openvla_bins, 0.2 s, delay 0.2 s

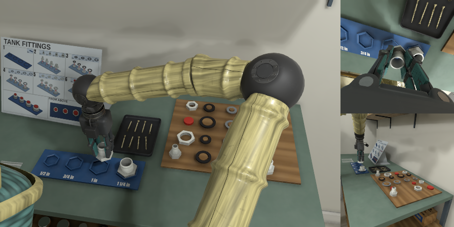R -214 109 1015, 2 74 67, 98 10 -14, 30. Base. Camera 869, -1 -74 -67

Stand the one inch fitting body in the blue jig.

126 137 135 128 128 128 60 128 128 128
